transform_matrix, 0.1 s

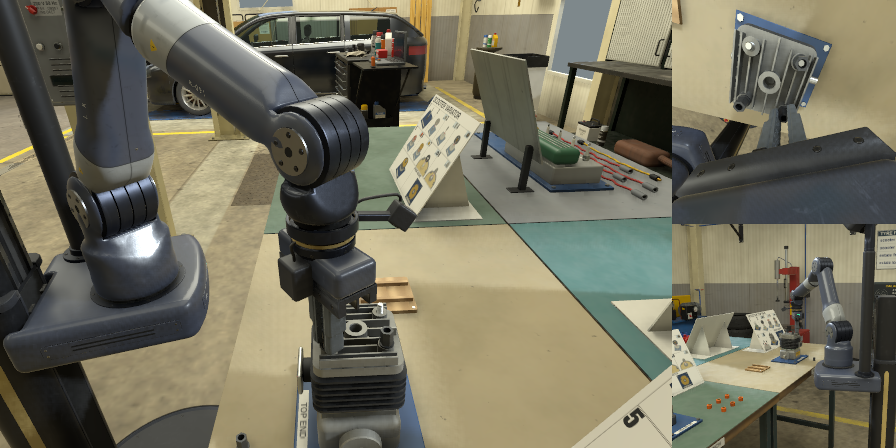R 327 -375 186, 0 0 -100, 32 -95 0, 12. Base. Camera 243 -713 505, 25 86 -46, 96 -29 -3
matrix: 0.949 0.316 0.002 0.327 0.316 -0.949 0.004 -0.375 0.003 -0.003 -1.000 0.186; gripper: 0.012
base: 0.000 0.000 0.000

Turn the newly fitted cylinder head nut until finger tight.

matrix: 0.951 0.308 0.002 0.327 0.308 -0.951 0.004 -0.374 0.003 -0.003 -1.000 0.185; gripper: 0.024
